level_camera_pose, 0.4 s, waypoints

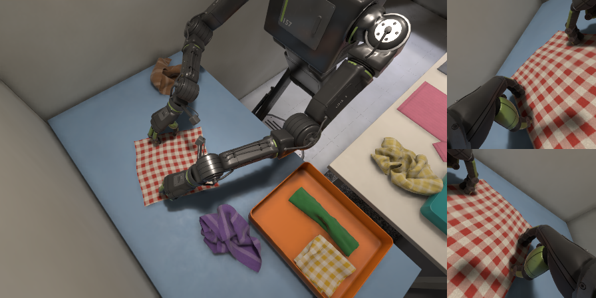R -174 814 475, -2 100 -1, -89 -2 -46, 50, tips 15 15 124, 24 79 125, 6 79 125, -10 40 66, -21 39 60. L -111 814 269, -1 100 0, 99 1 13, 50, tips 15 -14 124, 24 -79 125, 6 -79 125, -10 -40 66, -21 -39 59. Base. Camera 830, 5 88 46, 100 -5 0
R456704369498600499411498454050t500500500i500500500m500500500r500500500l500500500 L472703317499600500599501513050t500500500i500500500m500500500r500500500l500500500 B500500500

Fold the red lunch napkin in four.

R456705369498600498411498454050i500499500l501500499 L472705317499600500599501513050t500499500r500500499
